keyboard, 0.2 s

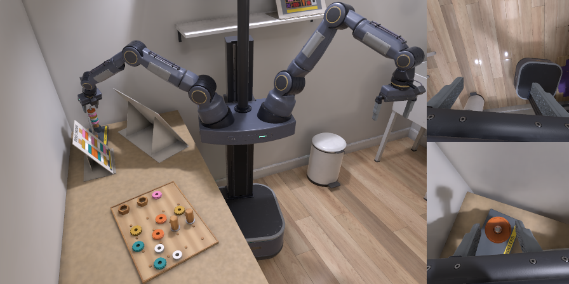R -714 761 1469, -34 87 37, 74 0 68, 56. L 644 609 1001, 0 100 0, -100 0 -8, 110. Base. Camera 1730, -3 57 82, 100 5 0

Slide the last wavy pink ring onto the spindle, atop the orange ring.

R> d3 r17 s4
